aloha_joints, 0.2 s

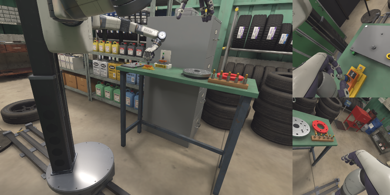R joints 91 56 -57 105 72 -97 42, 556 -286 1213, 0 0 -100, 100 0 0, 96, tips 15 -12 123, 21 106 124, 4 106 125, -13 107 122, -28 104 102. L joints 91 40 -107 62 121 -105 -141, 538 322 944, 0 0 -100, 95 32 0, 9, tips 18 -28 107, 19 -60 108, 6 -45 63, -10 -43 56, -22 -42 51. Torso joints 717. Base. Camera 230 -903 1129, 22 90 -38, 97 -22 5
[1.580, 0.703, -1.861, 1.075, 2.116, -1.831, -2.460, 0.10, 0.018, -0.028, 0.107, 0.019, -0.060, 0.108, 0.006, -0.045, 0.063, -0.010, -0.043, 0.056, -0.022, -0.042, 0.051, 1.588, 0.985, -0.986, 1.835, 1.259, -1.693, 0.732, 1.00, 0.015, -0.012, 0.123, 0.021, 0.106, 0.124, 0.004, 0.106, 0.125, -0.013, 0.107, 0.122, -0.028, 0.104, 0.102, 0.717, 0.000, 0.000, 0.000]

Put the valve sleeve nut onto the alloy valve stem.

[1.571, 0.824, -1.828, 1.131, 2.256, -1.637, -2.064, 0.14, 0.018, -0.028, 0.106, 0.018, -0.066, 0.107, 0.007, -0.044, 0.069, -0.010, -0.041, 0.062, -0.022, -0.040, 0.056, 1.594, 0.981, -0.985, 1.833, 1.261, -1.699, 0.732, 1.00, 0.015, -0.012, 0.123, 0.021, 0.106, 0.124, 0.004, 0.106, 0.125, -0.013, 0.107, 0.122, -0.028, 0.104, 0.102, 0.715, 0.000, 0.000, 0.000]
